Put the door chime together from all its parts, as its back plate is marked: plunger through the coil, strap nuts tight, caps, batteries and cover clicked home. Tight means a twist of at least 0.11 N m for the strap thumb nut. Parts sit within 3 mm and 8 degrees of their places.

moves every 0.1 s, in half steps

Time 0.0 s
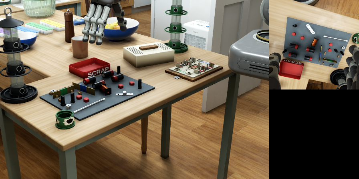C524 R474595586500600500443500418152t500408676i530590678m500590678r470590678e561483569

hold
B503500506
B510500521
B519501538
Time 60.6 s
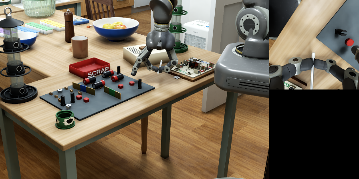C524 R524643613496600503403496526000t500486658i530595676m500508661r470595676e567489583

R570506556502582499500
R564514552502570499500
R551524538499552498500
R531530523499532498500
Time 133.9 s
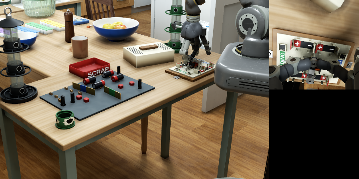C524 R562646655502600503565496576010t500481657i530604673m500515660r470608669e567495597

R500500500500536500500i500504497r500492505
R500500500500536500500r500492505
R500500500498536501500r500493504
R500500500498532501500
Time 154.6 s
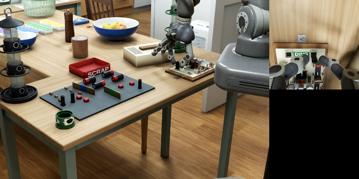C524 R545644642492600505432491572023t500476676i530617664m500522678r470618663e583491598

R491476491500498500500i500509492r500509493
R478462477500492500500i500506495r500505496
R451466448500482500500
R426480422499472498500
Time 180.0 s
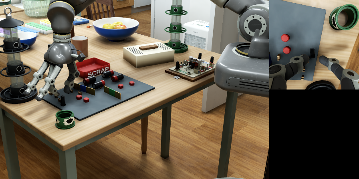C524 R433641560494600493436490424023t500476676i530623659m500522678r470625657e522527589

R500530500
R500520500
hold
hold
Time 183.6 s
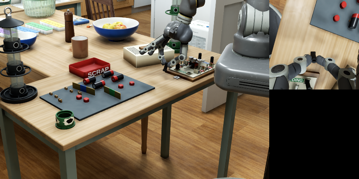C524 R535637622468595499420473553007t500483675i530608670m500513677r470595676e598488593

R610500546500534504500e540488468
R604502538500530504500e536492472
R594504531499526503500e536496483
R571510524498518501500e534504502
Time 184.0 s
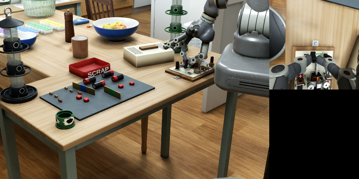C524 R557637631465593506434471570007t500483675i530608670m500513677r470595676e607486587

R545520517498510501500e529510520
R521520508500506500500
hold
R500500500
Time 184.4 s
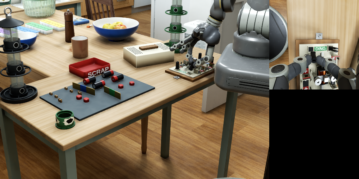C524 R561640632465593507437471572007t500483675i530608670m500513677r470595676e612488591

hold
hold
hold
hold
hold
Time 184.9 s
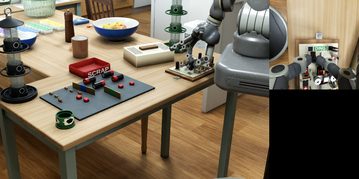C524 R561640633465593507437471572007t500483675i530608670m500513677r470595676e612488591

hold
R499500498497500497500
R499500498494498496500
R497500499494498496500
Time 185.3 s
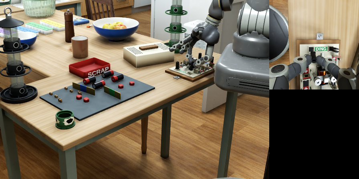C524 R561640632467594504436474572007t500483675i530608670m500513677r470595676e609488591

R500500500497500497500
hold
hold
R493504494496498502500
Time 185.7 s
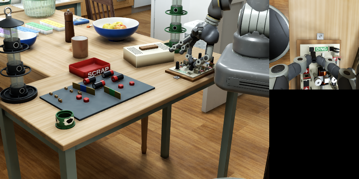C524 R561640632467594503436476573007t500483675i530608670m500513677r470595676e608487591

R486510489493498503500
R490514492
R497512497
hold
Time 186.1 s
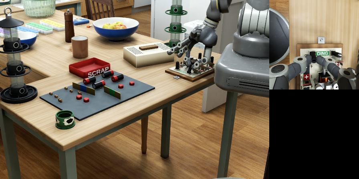C524 R559643631466594500436477573007t500483675i530608670m500513677r470595676e609489595

hold
R504500498
R506500499
R509500500
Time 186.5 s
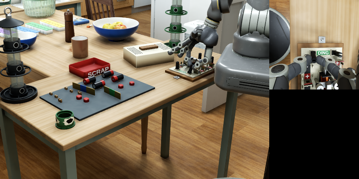C524 R560643630466594500436477573007t500483675i530608670m500513677r470595676e609489595

R509500500
R502502499500500491500
R495502498503500483500
R489502496504500480500e440488484
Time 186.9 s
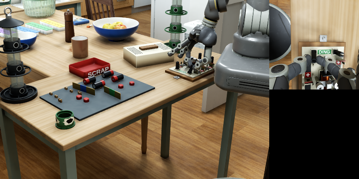C524 R560643630473596501434481573007t500483675i530608670m500513677r470595676e604488594

R491502495504500480500e442492485
R490502498504500480500e443494487
R488502499504500480500e445496486
R490502498503500483500
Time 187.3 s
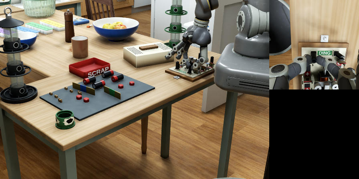C524 R558644630486599504432487572007t500483675i530608670m500513677r470595676e592487591

R493502499502500486500
R496502500502500490500
hold
hold
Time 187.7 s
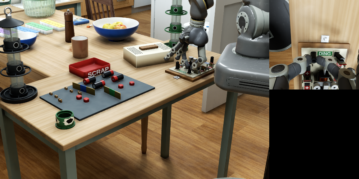C524 R557644630493600505431491572007t500483675i530608670m500513677r470595676e586487589

Rt500514494m500479490
Rt500507497m500490496
Rt500499500m500500501
Rt500498500m500501500
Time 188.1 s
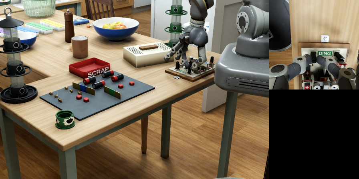C524 R557644630493600505431491572008t500483675i530608670m500515678r470595676e586487589

Rt500497500m500502500
Rt500496500m500503499
R498500501i500501499m500503499r500502499
Rt500498500i500504497m500503500r500507497
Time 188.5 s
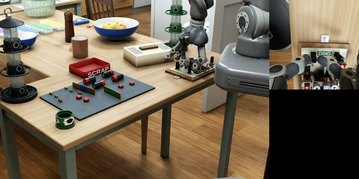C524 R557644630493600505431491572016t500479675i530607671m500518677r470595675e586487589

Ri500507495m500503500r500518490
R499482498t500499501i500514489m500502501r500520488
R497460499r500519488
R467458487500490500500i500507494r500513491
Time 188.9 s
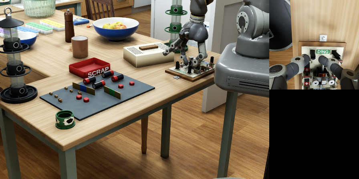C524 R556638630492600506431491571020t500477676i530615665m500520678r470619662e587485584

R424474474500476500500t500499500i500506495r500508494
R396488467500464500500
R387496462500458500500i500505496r500502498
R387500462500452500500i500505496
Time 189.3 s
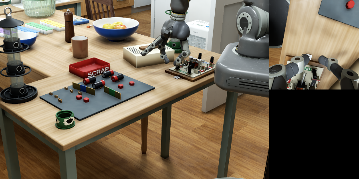C524 R533636622492600504413491548020t500477676i530618663m500521678r470624658e582485582

R387502462501448502500i500505496
R387500462499446503500i500505496
R389500461499444503500i500504496
R390500463500444504500
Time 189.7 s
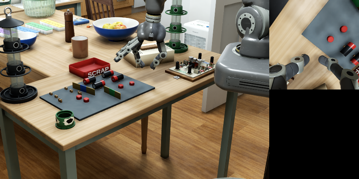C524 R508636613490600500401490507020t500477676i530623658m500521678r470625657e572489587

R390500463500444504500
R390500463501442502500
R390500463501442502500
R387500462500444504500
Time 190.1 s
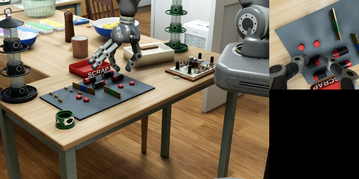C524 R483636604491599495408490463020t500477676i530625657m500521678r470625657e560496593

R390500463500446504500
R389500461499450503500
R387500462499454503500
R395506465499458503500
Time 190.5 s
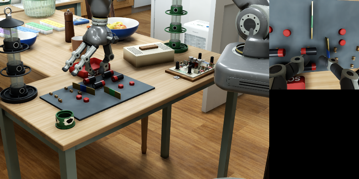C524 R461636597492599492426488434020t500477676i530625657m500521678r470625657e546507598

R409514470499466503500
R434522478499478503500
R464528488501486502500
R486522498
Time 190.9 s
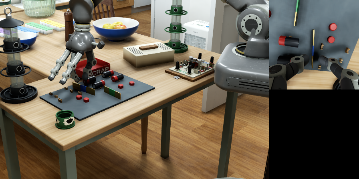C524 R446641592494599490441488420020t500477676i530625657m500521678r470625657e534518598

R497510499
R500500500499500503500
hold
Rt500502500m500498500
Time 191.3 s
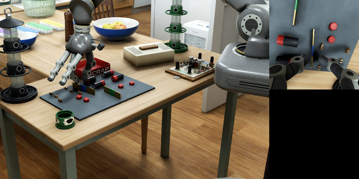C524 R446642592492599489441487420020t500477676i530625657m500520678r470625657e534519599

R502510499t500502499i500499501m500496499r500499501
R502524499t500501500i500500501m500499500r500500499e495514509
R500532500t500501500r500500499
R500530500r500501499
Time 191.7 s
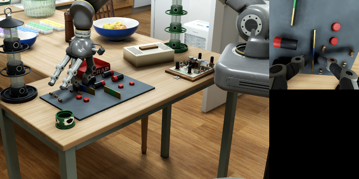C524 R446647592493599489441487421017t500478676i530624657m500519678r470624657e533522600

R500516500
R502506499i500501499
hold
R500500500
Rt500501500m500499500
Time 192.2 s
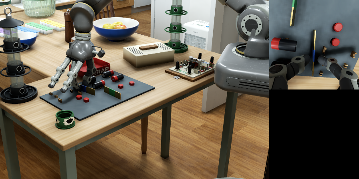C524 R446649592492599489441487421017t500479676i530623658m500519678r470625656e532523600

Rt500504500m500495500
Rt500504500
Rt500504500m500495500
Rt500504500m500495500
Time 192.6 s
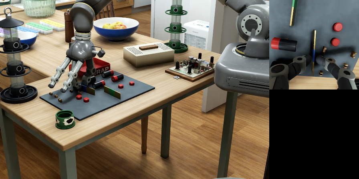C524 R446649592492599489441487421009t500482676i530623658m500514678r470625656e532523600

Rt500504500m500495500
Rt500504500m500495500
Rt500504500m500495500
Rt500501500m500498499
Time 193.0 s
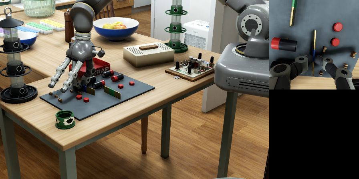C524 R446649592492599489441487421000t500486676i530623658m500510679r470625656e532523600

Rt500507497i500499500m500488494r500496503
Rt500513493i500496504m500478488r500493506
Rt500518491i500493506m500473485r500493506
Ri500492506r500492506
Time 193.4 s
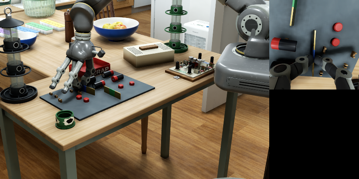C524 R446649592492599489441487421000t500487675i530617663m500508677r470618662e532523600

R503482501500502500500i500492506r500492506
R508458503500508500500i500493505r500492505
R532438516501524502500i500494504r500492505
R562430533500540500500i500495503r500492505
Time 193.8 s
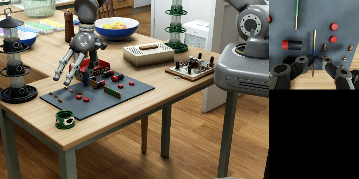C524 R451639594490599491431487429000t500488675i530608670m500507677r470608669e537516599

R587444545500552500500i500496502r500492505
R601464550499560498500i500496502r500492505
R604482553499564498500i500495503r500491504
R605492555499568498500i500494503r500492504
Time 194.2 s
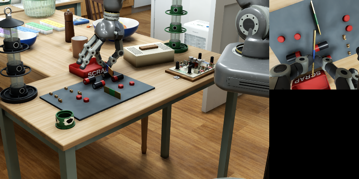C524 R470632604487599496408487462000t500488675i530604672m500507677r470600674e554500595

R604496553499572498500
R603498551499572498500
R601500552499574498500i500497501
R601500550500576500500
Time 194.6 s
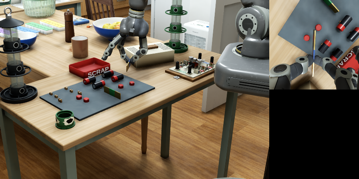C524 R496631618487599503404486526000t500488675i530597675m500507677r470595676e565492588

R601500550502578499500i500497501
R601498550501580497500
R599498551499580498500
R597500552499578498500
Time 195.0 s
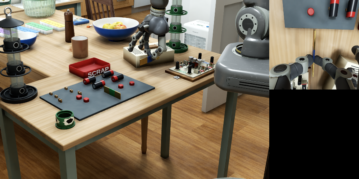C524 R516631628490599509432486572000t500488675i530595676m500507677r470595676e573487582

R599500551499578498500
R600500553499578498500
R600500553501576497500
R601500552501574497500
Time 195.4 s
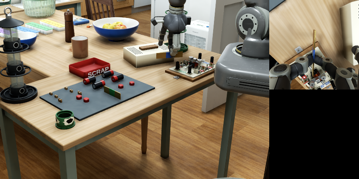C524 R541631641498599513492487599000t500488675i530595676m500507677r470595676e576486580

R602500554501572497500
R603500556499570498500
R604500558499566498500
R604500558501562497500e512506530
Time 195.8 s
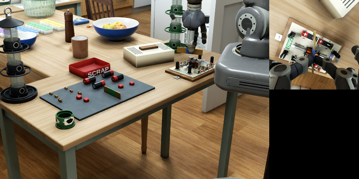C524 R565632653505599511544488589000t500488675i530595676m500507677r470595676e578486584

R598500554502556499500
R591502548502546499500
R568510537501532497500
R541520523501520497500
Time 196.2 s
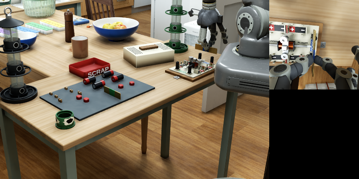C524 R582633663509599509570488571000t500488675i530595676m500507677r470595676e581489592

R518518511502510499500
hold
hold
hold
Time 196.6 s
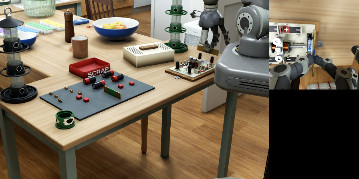C524 R584635663509599509572487569000t500488675i530595676m500507677r470595676e580490594

R493502494
R490504492
R492506493
R497506499
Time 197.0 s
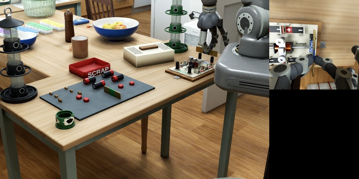C524 R582636662509599509571487569000t500488675i530595676m500507677r470595676e579490594

R500506500
R500506500
R500506500
R500506500
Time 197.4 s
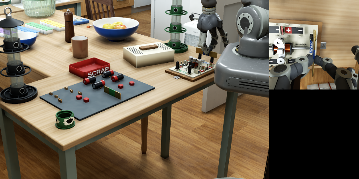C524 R582638662509599509571487569000t500488675i530595676m500507677r470595676e579491595

R500504500
hold
hold
R500508500
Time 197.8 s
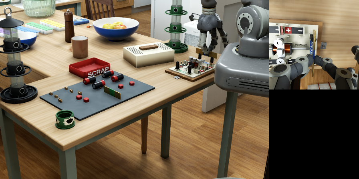C524 R582638662509599509571487569000t500488675i530595676m500507677r470595676e579491596

R500518500
R500524500
R500524500
R500520500
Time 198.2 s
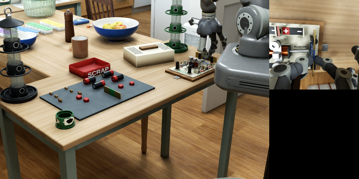C524 R582644662509599509571487569000t500488675i530595676m500507677r470595676e577493599

R500512500
R500506500
hold
R499500498
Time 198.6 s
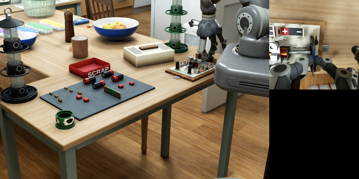C524 R582645662509599509571487569000t500488675i530595676m500507677r470595676e577494601

R499500498
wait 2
R500500500t500509496m500487494
Rt500499500m500499500
Rt500498500m500501500
Rt500497500m500502500
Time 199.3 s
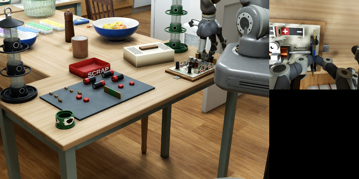C524 R582645662509599509571487569001t500485675i530595676m500509678r470595676e577494601

Rt500497500m500503500
Rt500493500i500508496m500509500r500509496
Ri500519490r500517491
Rt500496500i500520488r500520488
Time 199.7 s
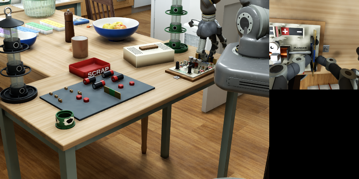C524 R582645662509599509571487569014t500480675i530609669m500517678r470606671e577494601

Ri500515489r500519487
Ri500510492r500513490
R497488499500498500500i500512490r500508493
R493466494500494500500i500510492r500503497
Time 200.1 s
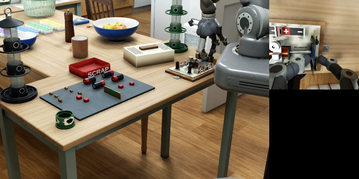C524 R582644662509599509571487569016t500479675i530620661m500519678r470620661e577494600

R477452480500480500500r500505496
R449448457500462500500
R426458440499446498500t500500501
R417476431499438498500
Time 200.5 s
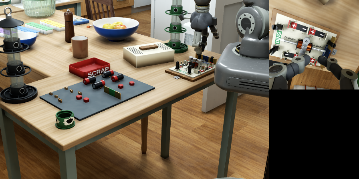C524 R572633654507599512549486586016t500479675i530625657m500519678r470624657e580487586

R414492430498434501500
R414498430498430501500
R415500431498426501500
R415500431498422501500
